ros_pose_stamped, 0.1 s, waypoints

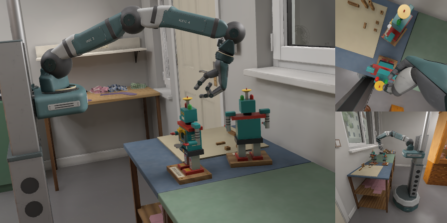R 523 -267 315, -77 44 -47, 42 -22 -88, 9, tips 15 30 124, 15 64 126, 6 43 74. Base. Camera -36 -1516 557, 32 92 -22, 94 -34 -8
pose: {position: {x: 0.5231, y: -0.2675, z: 0.3146}, orientation: {x: -0.737, y: -0.439, z: 0.253, w: 0.447}}
gripper: {position: 0.0089}
thumb: {thumb_x: 0.0149, thumb_y: 0.0297, thumb_z: 0.1243}
index: {index_x: 0.0154, index_y: 0.0638, index_z: 0.1258}
middle: {middle_x: 0.0062, middle_y: 0.0433, middle_z: 0.0740}
base: {forward: 0.0000, left: 0.0000, turn_left: 0.000}

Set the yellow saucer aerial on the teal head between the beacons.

pose: {position: {x: 0.5223, y: -0.2671, z: 0.3249}, orientation: {x: -0.751, y: -0.447, z: 0.239, w: 0.423}}
gripper: {position: 0.0088}
thumb: {thumb_x: 0.0149, thumb_y: 0.0285, thumb_z: 0.1241}
index: {index_x: 0.0153, index_y: 0.0636, index_z: 0.1258}
middle: {middle_x: 0.0062, middle_y: 0.0434, middle_z: 0.0739}
